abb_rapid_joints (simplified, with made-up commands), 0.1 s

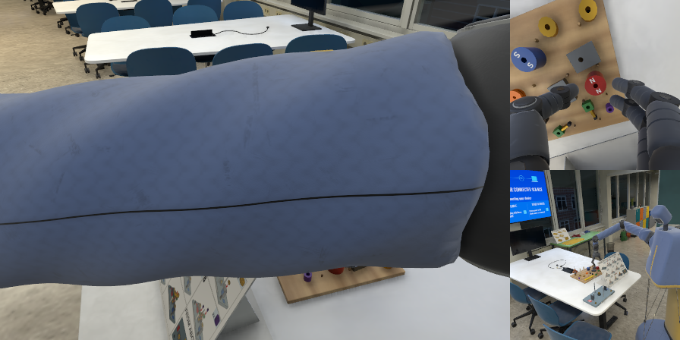R joints 117 67 -133 101 -72 6 -83, 677 -596 81, -1 -1 -100, -91 -42 1, 51, tips 0 -37 176, 15 36 178, -15 36 178. Torso joints 620. Base. Camera 123 -710 650, 71 43 -56, 51 -86 -1
MoveAbsJ [117.4,66.8,-132.7,101.0,-72.0,6.4,-83.4], v10, fine, tool0;
g_MoveTo 50.6;
Set_thumb [0.0,-37.2,176.2];
Set_index [15.2,35.9,177.8];
Set_middle [-15.2,35.9,178.0];
Set_torso [620.4];
Set_base [0.0,0.0,0.0];

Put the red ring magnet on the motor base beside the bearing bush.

MoveAbsJ [116.8,66.8,-132.8,100.9,-71.5,6.2,-83.4], v30, fine, tool0;
Set_thumb [0.0,-37.3,176.2];
Set_index [15.2,36.0,177.8];
Set_middle [-15.2,36.0,177.9];
Set_base [0.0,-0.1,0.0];
